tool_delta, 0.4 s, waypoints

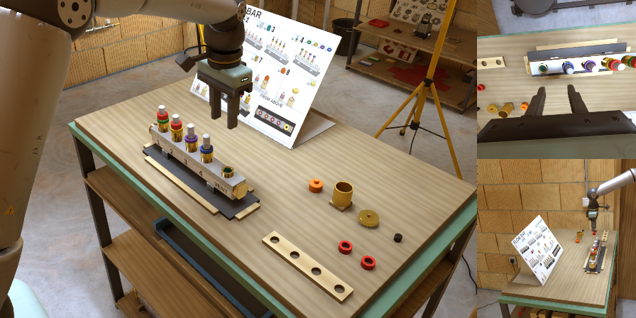R -21 461 767, 0 100 0, -68 0 73, 40. Base. Camera 668, 1 59 80, 100 -2 0

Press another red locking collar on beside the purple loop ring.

R479367544500500500500 B500500500
